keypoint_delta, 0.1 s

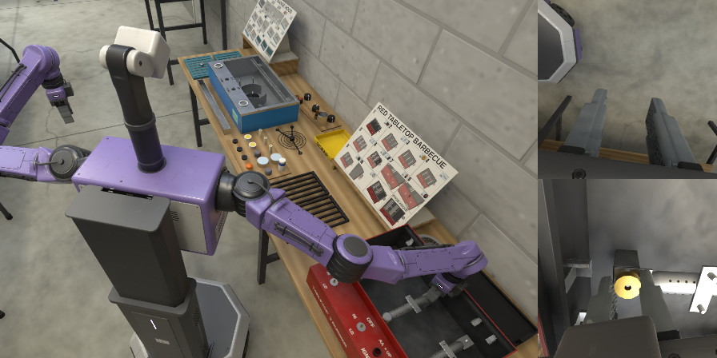R 551 957 453, 1 100 0, -78 0 -62, 26. L -662 736 968, 0 100 0, -42 0 91, 40. Base. Camera 1052, 4 73 69, 100 -5 0

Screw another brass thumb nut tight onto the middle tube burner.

R499499500505500476496500528 L499500501 B500500500
